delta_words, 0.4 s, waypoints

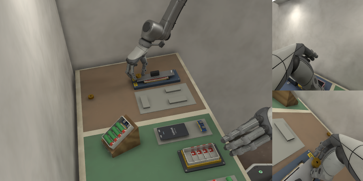R -80 893 1377, 1 100 0, -87 0 -50, 34, tips 14 24 134, 27 74 135, 7 74 135, -11 46 63. L 185 604 619, -80 59 13, 43 40 81, 104, tips 9 10 133, 25 -112 135, 7 -113 135, -11 -113 131. Base. Camera 944, -6 58 81, 99 10 0

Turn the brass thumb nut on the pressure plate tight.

R up 2 near 2 ccw 17 open 1t500501500i499502500m500502500r500498507 L right 0 tipaway 0 B500500500
